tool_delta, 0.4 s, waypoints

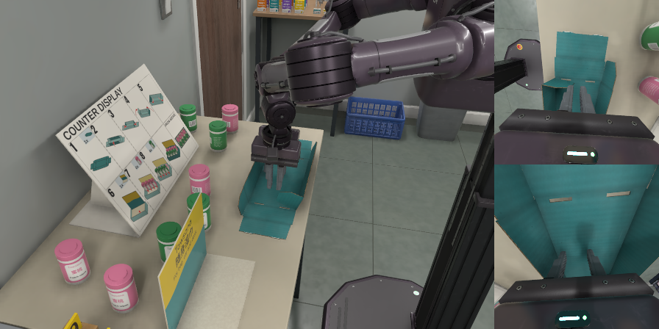R 77 696 990, -10 93 -36, 97 1 -26, 40. L 66 632 836, -1 100 0, -97 -1 26, 13. Base. Camera 712, 0 57 82, 100 0 0

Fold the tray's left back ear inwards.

R503505511499500500501 L528593500501500500500 B500500500
